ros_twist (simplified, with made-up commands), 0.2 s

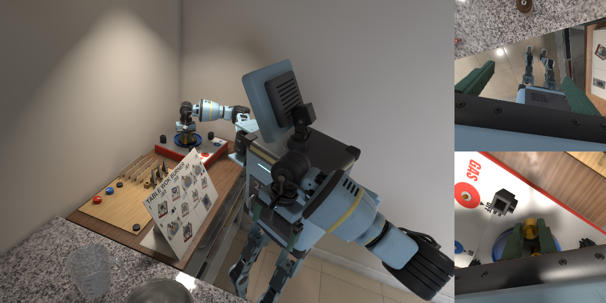R 28 -719 1021, 1 0 -100, 92 -40 1, 24. L 326 166 1287, 0 0 -100, 0 -100 0, 110. Base. Camera 762 402 1825, -59 -60 -54, -76 65 10

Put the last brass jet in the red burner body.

right_twist: {linear: {x: -0.235, y: -0.138, z: 0.030}, angular: {x: 0.01, y: 0.02, z: 1.14}}
right_gripper: {position: 0.016}
left_twist: {linear: {x: 0.000, y: 0.000, z: 0.000}, angular: {x: 0.00, y: 0.00, z: 0.00}}
left_gripper: {position: 0.110}
cmd_vel: {linear: {x: 0.000, y: 0.000}, angular: {z: 0.00}}
